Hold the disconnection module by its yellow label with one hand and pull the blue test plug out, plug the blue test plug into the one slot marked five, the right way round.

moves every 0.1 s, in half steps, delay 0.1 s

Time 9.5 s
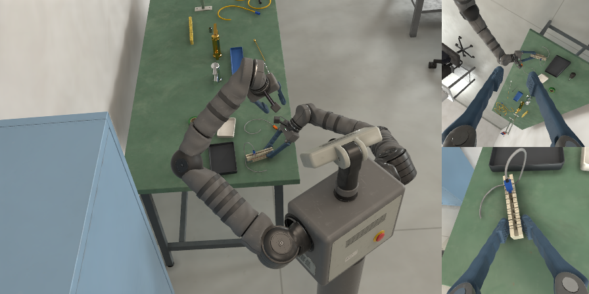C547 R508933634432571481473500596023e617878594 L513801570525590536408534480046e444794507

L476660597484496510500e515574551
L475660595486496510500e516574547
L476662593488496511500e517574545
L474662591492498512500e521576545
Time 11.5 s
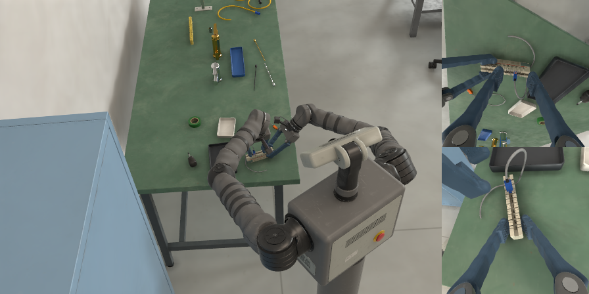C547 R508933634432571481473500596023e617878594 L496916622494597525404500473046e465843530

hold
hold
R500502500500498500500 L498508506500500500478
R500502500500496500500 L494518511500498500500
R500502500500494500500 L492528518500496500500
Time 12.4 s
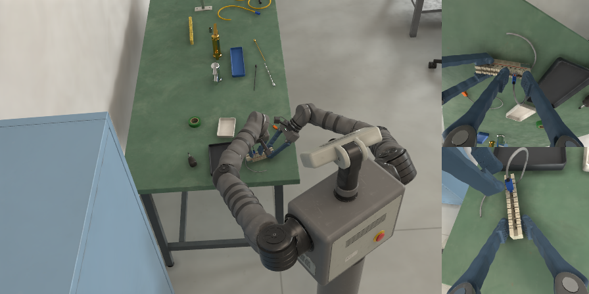C547 R508934634432570479471500596023e616878594 L495921625493597524404500471024e469846532

R500500500 L491518527
L493514521
L494510517
hold
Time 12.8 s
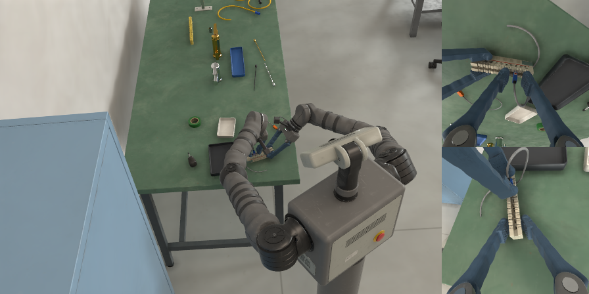C547 R508934634432570479470500595023e615877594 L493925629493597524405500470024e476848534

hold
hold
R500500500500500500477
hold
hold
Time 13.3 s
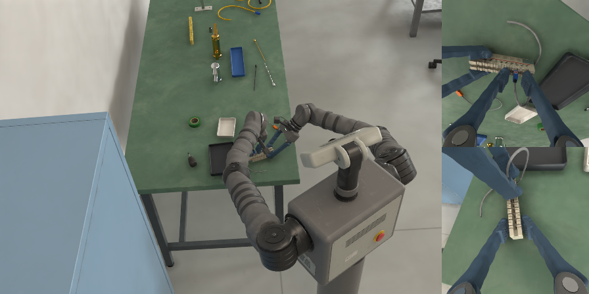C547 R508934634432570479470500595023e615877594 L493925630493597524405500470024e477848535

hold
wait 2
R500502500 L500500500500500500476
R500512500
R500522500
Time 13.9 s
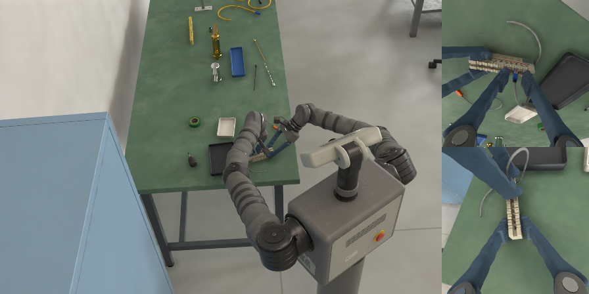C547 R508934634432570479470500595019e615877594 L493925630493597524405500470024e477848535

R500524500
hold
hold
hold
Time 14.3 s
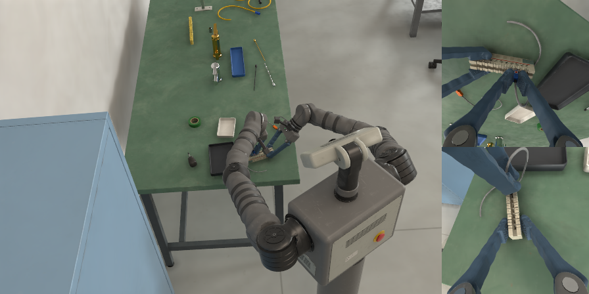C547 R508934634432570478470500595019e615878594 L493925630493597525405500470006e477848535

L499498502
L499494502
L499488502
L499482502
L499476502
L499474502
L500472500
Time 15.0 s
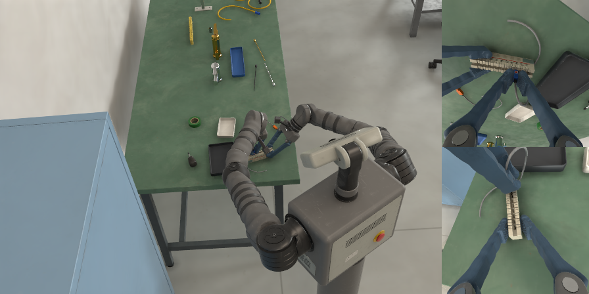C547 R507934634431569478470500595019e615878594 L493923630492597525405500470006e477847535

L500476500
L504474501
L509476503
R503518499 L519482506
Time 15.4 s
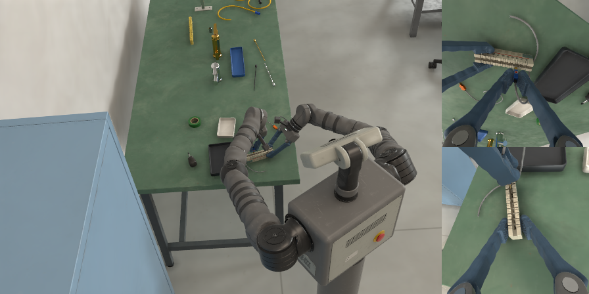C547 R507934634431569478470500595019e615878594 L493918630492597525405500470006e475844535

R503512499 L525488508
R503510499 L524500510
L518508508
L511518506
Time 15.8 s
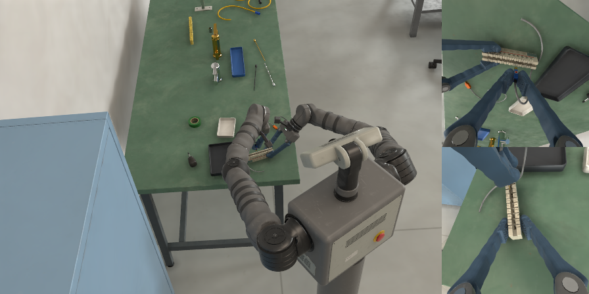C547 R507934634431569478470500595019e615878594 L496917631493597524405500470006e479843536

L508522503
L504518501
L500512500
hold
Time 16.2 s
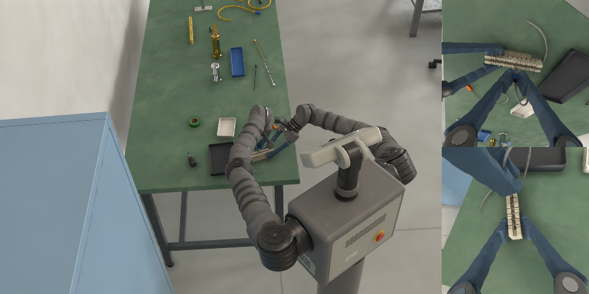C547 R507934634431569479470500595019e615878594 L498919632493597524405500470006e480844536

hold
hold
hold
L500504500499500502500
L502510501499500504500
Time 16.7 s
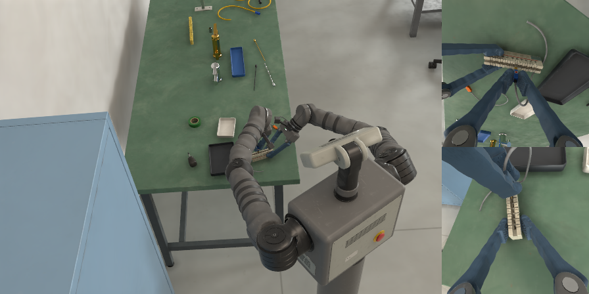C547 R507934634431569479470500595019e615878594 L498920632493597524405500470006e480845536

L502514501
L501516503
L499518502
L499520502
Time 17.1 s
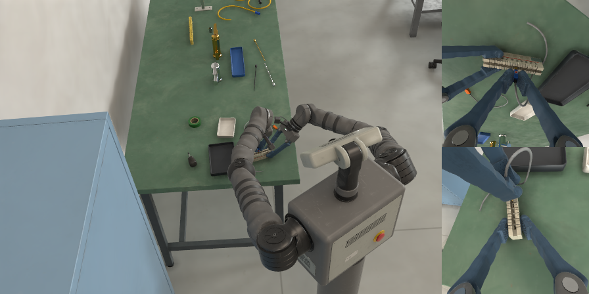C547 R507934634431569479470500595019e615878594 L498922632491597524405498470006e482846537

L500522500
L500524500
L500526500
L500526500
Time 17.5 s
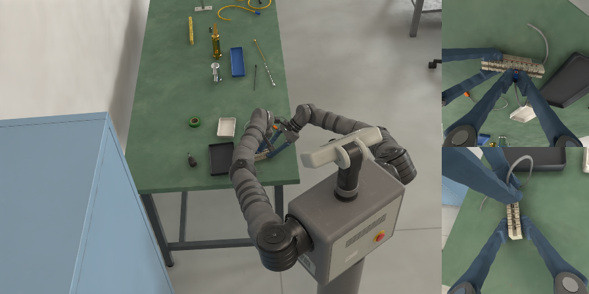C547 R507934634431569479470500595019e615878594 L498924632491597524405498470006e483847537

hold
hold
hold
L498508499
L498502499
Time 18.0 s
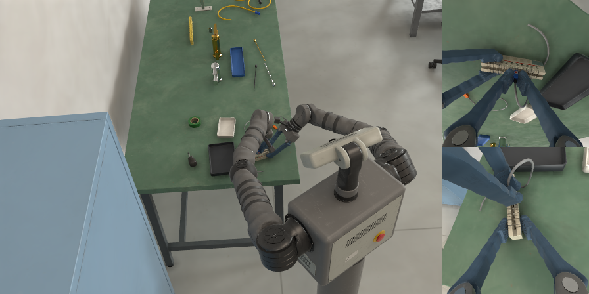C547 R507934634431570479470500595019e615878594 L498925632491597524405498470006e483847537

L498498499
L498496499
hold
hold
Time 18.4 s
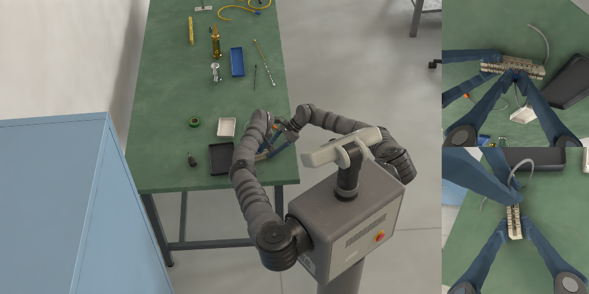C547 R507934634431570479470500595019e615878594 L498925632491597524405499470006e483847537

hold
R502506501
R502502501501500496527 L498498499499500502518
R502500501
hold
L500500500
R500500500
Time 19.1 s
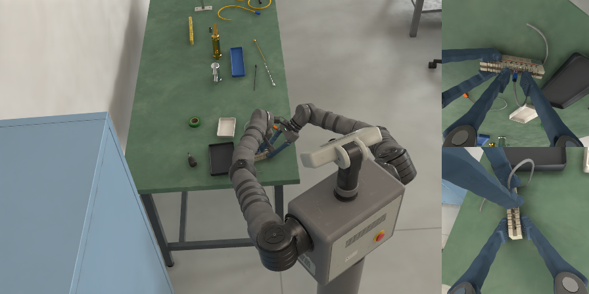C547 R508934634432570479470500595037e615877594 L497925632490597524405498470024e483847537

hold
R500496500 L503500497
R506480502 L506494483
R512460502e518490504 L511482466e443498481
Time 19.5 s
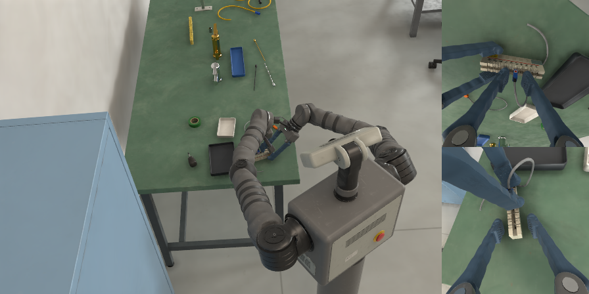C547 R508933634433571479470500595046e615877595 L498925632490597524405498470024e482847537

R527430502e535480507 L512460443
R540406500 L516438427
R556394495 L508418425
R565394488500500500514 L503406427500500500536
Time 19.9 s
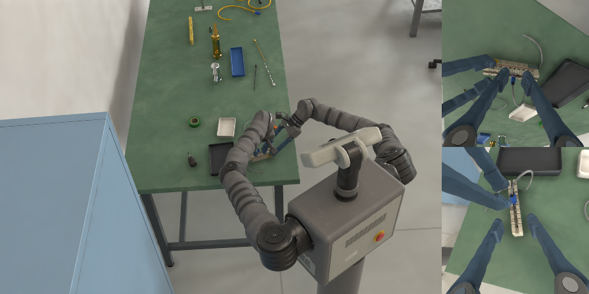C547 R512923634433571479470500595046e623873596 L499919623490596525405498470024e468843532

R564406485 L495408439
R557422485 L493418449
R544442489 L495438463
R532458492497498501500 L496454473
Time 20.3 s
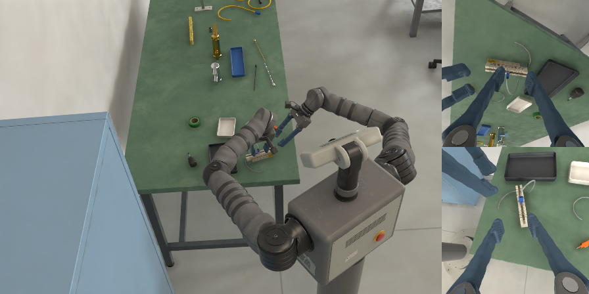C547 R522908632433571480471499596058e634867596 L499905614490596525405498470060e458834528

R520474496 L499472485
R509486497
hold
hold
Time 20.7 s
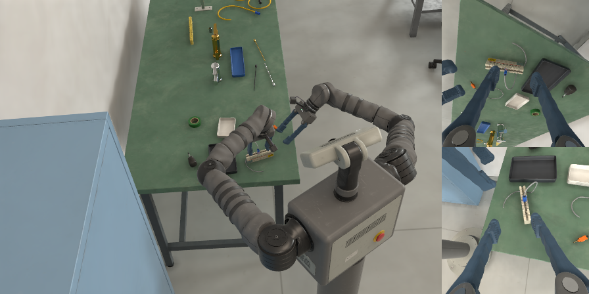C547 R525904631432571479470500595060e636865596 L498900611490596525405498470060e457832527

R500500500
hold
hold
hold
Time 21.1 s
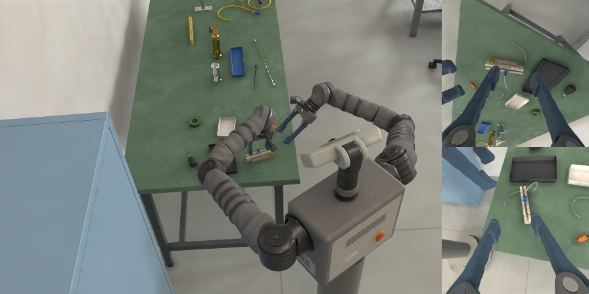C547 R525904631432570479470500595060e636865596 L499900611490596524405498470060e457832527

hold
hold
hold
hold
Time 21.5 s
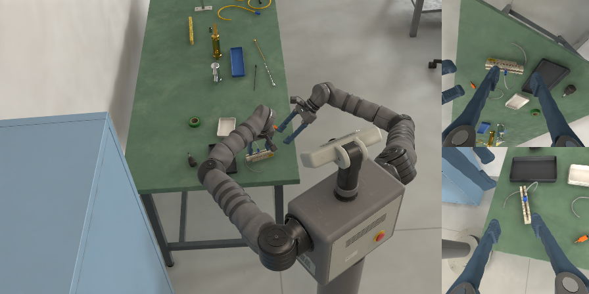C547 R525904631432570479470500595060e636865596 L499900611490596524405498470060e457832527

done
